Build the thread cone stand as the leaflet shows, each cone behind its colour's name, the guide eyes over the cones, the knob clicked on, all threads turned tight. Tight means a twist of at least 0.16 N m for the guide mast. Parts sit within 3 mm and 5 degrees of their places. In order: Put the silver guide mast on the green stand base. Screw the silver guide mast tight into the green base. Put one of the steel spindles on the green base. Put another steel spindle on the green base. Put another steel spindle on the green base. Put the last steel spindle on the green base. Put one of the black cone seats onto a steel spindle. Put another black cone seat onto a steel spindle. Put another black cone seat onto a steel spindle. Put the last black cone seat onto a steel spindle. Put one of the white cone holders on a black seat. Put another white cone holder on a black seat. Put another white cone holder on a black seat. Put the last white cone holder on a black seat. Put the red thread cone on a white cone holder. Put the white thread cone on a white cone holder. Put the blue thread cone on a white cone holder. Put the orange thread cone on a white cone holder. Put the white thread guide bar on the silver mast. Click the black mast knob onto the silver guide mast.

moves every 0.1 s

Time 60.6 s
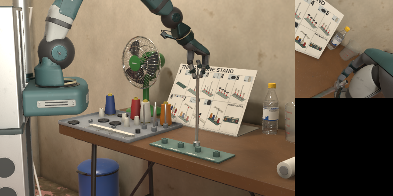C511 R547553641500600500593500537007t512531625i518562625m507544570e456447601

hold
Rt504500500i498501500
Rt503497500i498504500
Rt502496500i498505500
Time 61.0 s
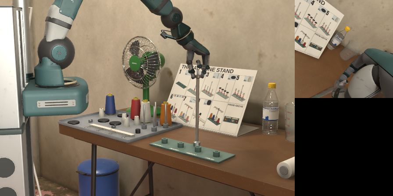C511 R547553641500600500593500537011t516529625i515565625m507544570e456447601

Rt498497499i502503499
Rt491500500i508500500
Rt486504500i512496500
Rt487507500i512494500
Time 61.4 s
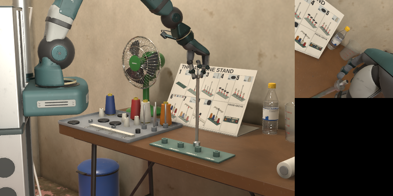C511 R547553641500600500593500537010t504529625i525564625m507544570e456447601

Rt494508499i506493499
Rt504512499i499489498
Rt511515498i493485496
Rt512515497i493485495
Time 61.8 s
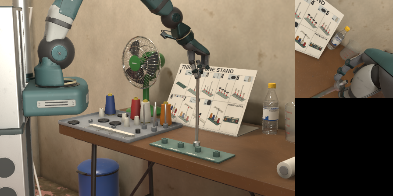C511 R547553641500600500593500537000t503537624i527557625m507544570e456447601

Rt513510498i494489496
Rt514510498
Rt514511497i495489495
Rt514513496i495488495
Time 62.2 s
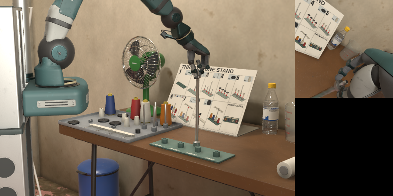C511 R547553641500600500593500537002t505534625i525558625m507544570e456447601

Rt514514495i495487494
Ri495486494
Rt513517494i496485494
hold
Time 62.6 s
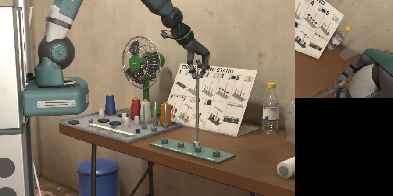C511 R547553641500600500593500537007t513531625i517561625m507544570e456447601

Ri500484494
Rt503498499i499503500
Rt501496499i499505500
Rt499496500i500505500
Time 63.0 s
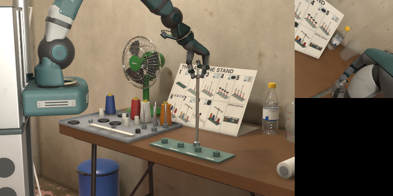C511 R547553641500600500593500537011t516528624i515565625m507544570e456447601

Rt493498500i505502500
Rt488502500i511498500
Rt486506500i513494500
Rt491508500i509493500
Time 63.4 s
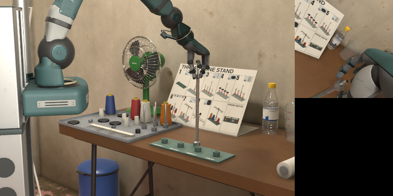C511 R547553641500600500593500537010t504529624i526564625m507544570e456447601

Rt499510499i501491498
Rt509514498i495487496
Rt512515497i493485495
Rt514510499i495489497
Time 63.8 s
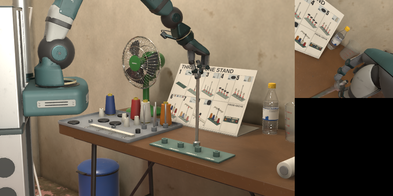C511 R547553641500600500593500537000t503537624i527557625m507544570e456447601

Rt514510498i495489496
Ri494489495
Rt513512496i494488494
Rt513514495i494487494
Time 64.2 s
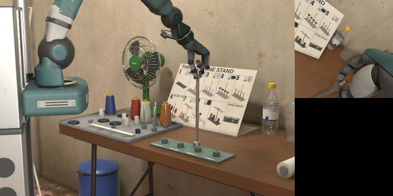C511 R547553641500600500593500537003t506534625i524559625m507544570e456447601

Rt513515494
Rt512516494i496485494
Rt511518494
hold
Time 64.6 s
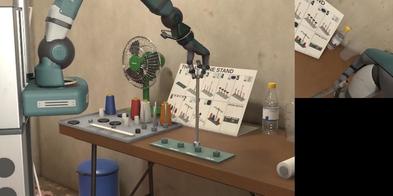C511 R547553641500600500593500537007t513531625i516561625m507544570e456447601

Rt503500499i499502500
Rt502497499i499505500
Rt501496500i499505500
Rt496497500i503503500
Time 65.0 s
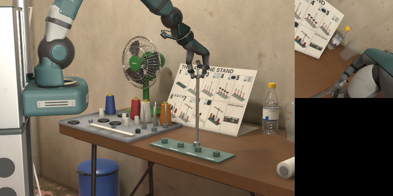C511 R547553641500600500593500537013t516528624i515567625m507544570e456447601

Rt490501500i509499500
Rt486505500i513495500
Rt488507500i512493500
Rt496509500i505492499
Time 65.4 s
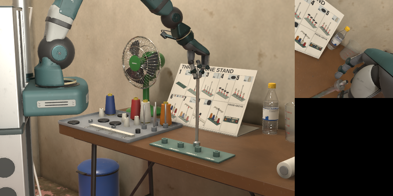C511 R547553641500600500593500537006t501532624i530561625m507544570e456447601

Rt505512499i497488497
Rt511515497i492485495
Rt514510498
Ri495489496
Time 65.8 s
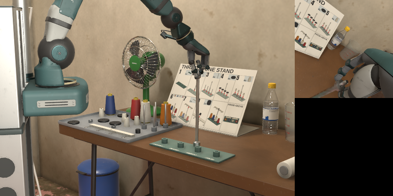C511 R547553641500600500593500537000t504536624i526557625m507544570e456447601

Rt514510498i495489496
Rt513512497i494488495
Rt513513495i494488494
Rt513515495i495487494
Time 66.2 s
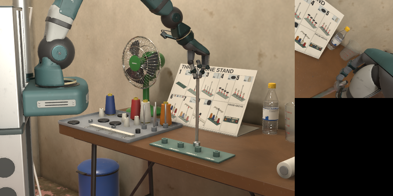C511 R547553641500600500593500537004t507533625i522560625m507544570e456447601

Rt513516494
Rt512518494i498485495
hold
Rt503500499i498501500
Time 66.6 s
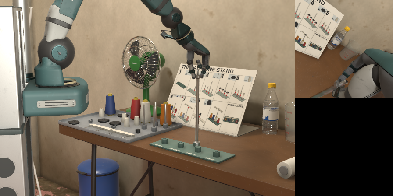C511 R547553640500600500593500537007t515531625i517562626m507544570e456447601

Rt501498499i498503499
Rt501496499i498505499
Rt499497500i501503500
Rt493499500i507501500
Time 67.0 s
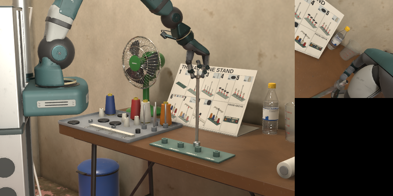C511 R547553641500600500593500537013t515527624i516567625m507544570e456447601

Rt487503500i512497500
Rt486507500i513494500
Rt492508500i507493500
Rt502511499i500490498
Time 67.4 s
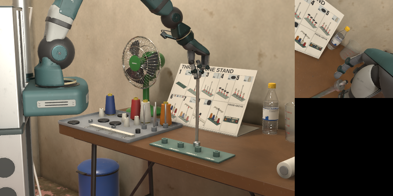C511 R547553641500600500593500537003t501534624i529560625m507544570e456447601

Rt510514498i494486496
Rt512515497i492485495
Rt513509499i494489496
R500501500t513509498
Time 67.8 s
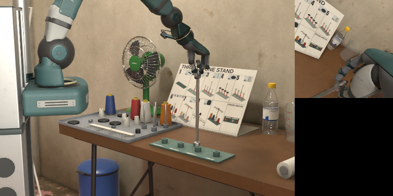C511 R547553641500600500593500537000t504536624i526558625m507544570e456447601

Rt513511497i495489495
Rt513512496i495488495
Rt513514495i495487494
Rt513515494i496486494
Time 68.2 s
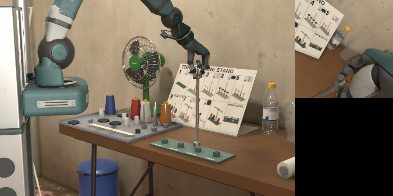C511 R547553641500600500593500537005t509532624i522560625m507544570e456447601

Rt512517494i496485494
hold
Rt509518494
Rt503499500i498502500
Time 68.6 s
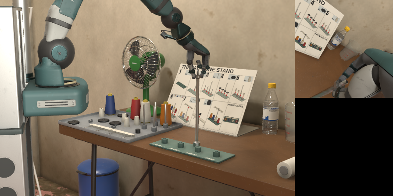C511 R547553641500600500593500537007t515531625i516562625m507544570e456447601

Rt502496499i499505500
Ri499505500
Rt495498500i504503500
Rt489501500i510499500
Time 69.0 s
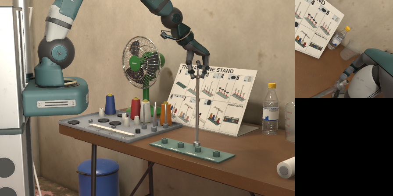C511 R547553641500600500593500537013t513527624i518567625m507544570e456447601

Rt485505500i513495500
Rt489508500i510493500
Rt498509500i503491499
Rt507513499i496487497
